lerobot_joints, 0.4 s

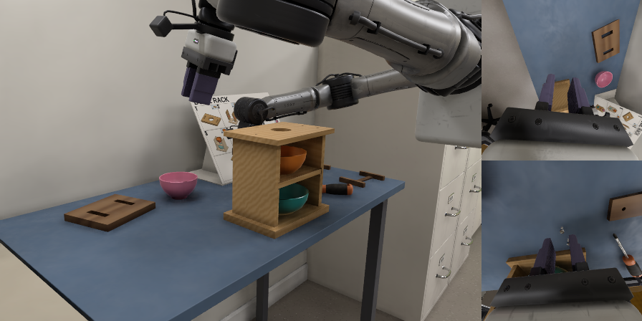R joints 75 9 -91 78 -104 84 78, 538 33 75, 0 0 -100, -12 -99 0, 26. L joints 134 80 -119 129 88 -91 -66, 402 401 319, 27 12 -96, 90 -39 20, 26. Torso joints 332. Base. Camera -71 915 368, 57 -79 -24, -81 -59 1
{"right_j1.pos": 74.6, "right_j2.pos": 8.8, "right_j3.pos": -90.8, "right_j4.pos": 78.4, "right_j5.pos": -104.3, "right_j6.pos": 84.0, "right_j7.pos": 77.5, "right_grip.pos": 28, "left_j1.pos": 133.6, "left_j2.pos": 80.1, "left_j3.pos": -119.4, "left_j4.pos": 129.0, "left_j5.pos": 87.9, "left_j6.pos": -90.8, "left_j7.pos": -65.6, "left_grip.pos": 27, "t1.pos": 331.7, "forward.pos": 0.0, "left.pos": 0.0, "turn_left.pos": 0.0}

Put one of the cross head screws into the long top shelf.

{"right_j1.pos": 72.9, "right_j2.pos": 8.4, "right_j3.pos": -91.8, "right_j4.pos": 77.0, "right_j5.pos": -105.6, "right_j6.pos": 82.2, "right_j7.pos": 76.9, "right_grip.pos": 28, "left_j1.pos": 133.6, "left_j2.pos": 80.1, "left_j3.pos": -119.4, "left_j4.pos": 129.1, "left_j5.pos": 87.9, "left_j6.pos": -90.9, "left_j7.pos": -65.6, "left_grip.pos": 27, "t1.pos": 331.6, "forward.pos": -0.1, "left.pos": 0.0, "turn_left.pos": 0.0}
